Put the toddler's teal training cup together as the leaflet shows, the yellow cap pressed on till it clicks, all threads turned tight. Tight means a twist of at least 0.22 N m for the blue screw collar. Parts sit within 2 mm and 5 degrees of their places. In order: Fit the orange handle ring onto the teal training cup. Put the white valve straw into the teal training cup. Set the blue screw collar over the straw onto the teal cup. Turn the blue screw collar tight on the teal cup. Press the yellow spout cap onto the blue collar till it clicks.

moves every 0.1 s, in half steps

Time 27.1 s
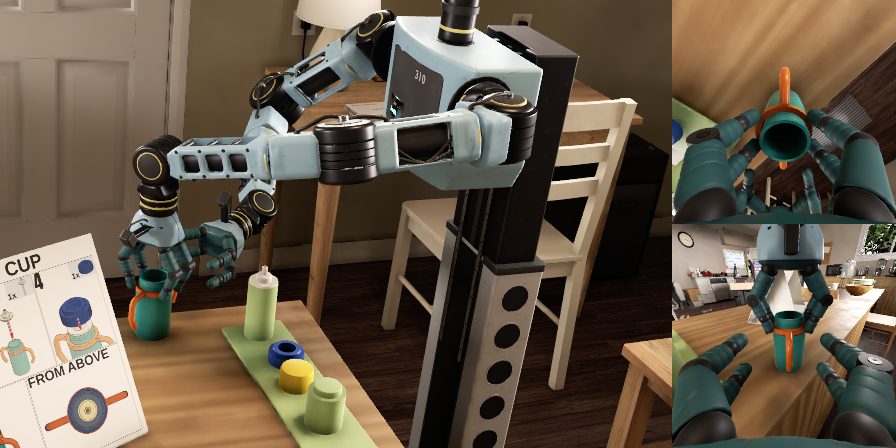C525 R464716656457510410410500544075t519455631i519546631m481546631r481454631e493677775 L452714636500600500410500544048t519532631i519468631m481467631r481533631e524639616

R494524501 L511454504500498500500t500507500i500494500m500494500r500506500
R494528501 L524432508i500494500m500494500r500506500
R492528502 L552422514502498500500i500496500m500497500r500503500
R494526501 L581424519502498500500t500501500i500499500
R496522499 L611436523e560442421
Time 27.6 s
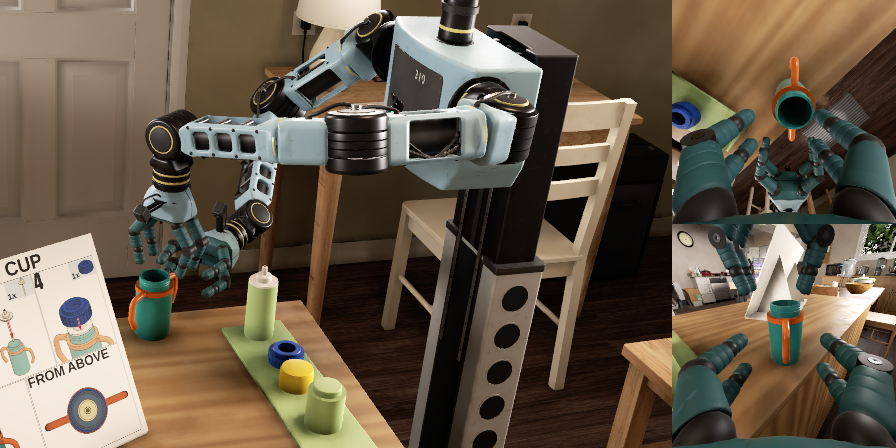C525 R462721657457510410410500543075t519455631i519546631m481546631r481454631e494679773 L458702638500600500410500543060t519538631i519462631m481462631r481538631e528631608

R496518499 L631452521500498500500
R498512500 L643466521
L647476520502498498500
L639482521
L622486521501498496500
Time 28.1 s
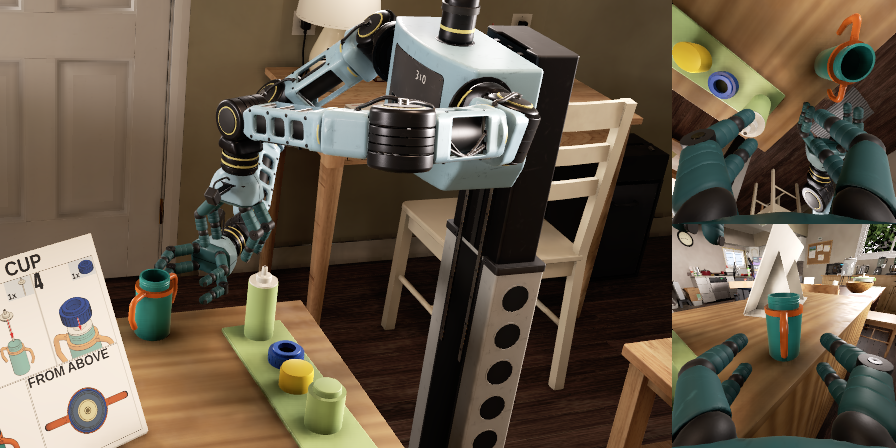C525 R462724656457510410410500543075t519455631i519546631m481546631r481454631e494680772 L485695642498600500409498542060t519538631i519462631m481462631r481538631e542623593

L600492519
L574500516
L549504513
hold
hold
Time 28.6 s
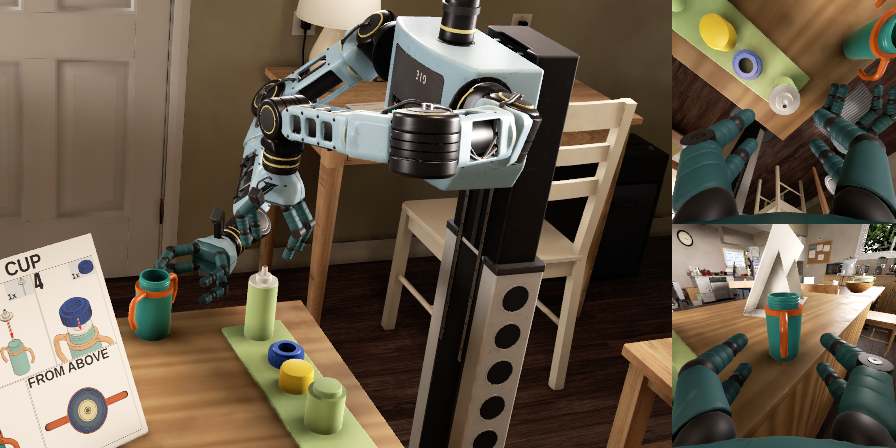C525 R462724656457510410410500544075t519455631i519546631m481546631r481454631e494680772 L499694645499600500409499542060t519538631i519462631m481462631r481538631e549622589

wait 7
R502498500 L500500502
hold
hold
hold
R495500487 L500512500t500494500i500506500m500506500r500494500
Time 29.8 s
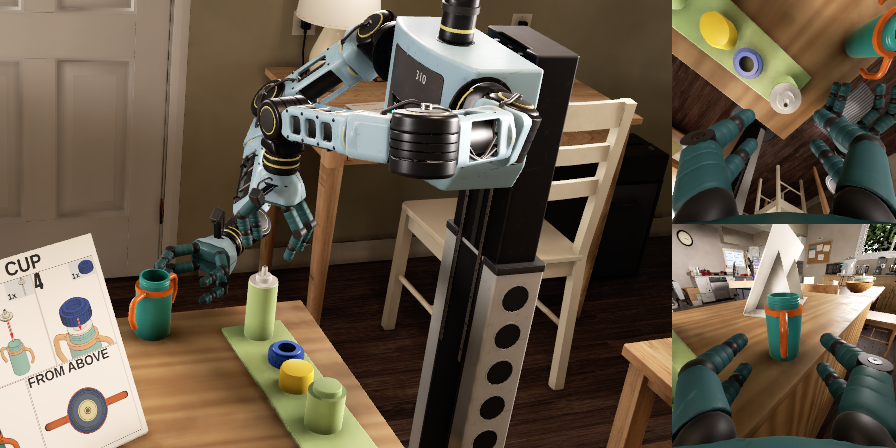C525 R462724656457510410410500544075t519455631i519546631m481546631r481454631e494680772 L499694645500600500409500542060t519538631i519462631m481462631r481538631e548622589

R488502472 L498528500t500488500i500512500m500512500r500488500
R478506449 L498546500t500488500i500512500m500512500r500488500
R470508432 L498558500500498502500t500497500i500504500m500504500r500496500e484518509
R466508423 L500554500t500489497i500517496m500517496r500483496e485518509
R467506425 L502544502t500497499i500504499m500504499r500496499
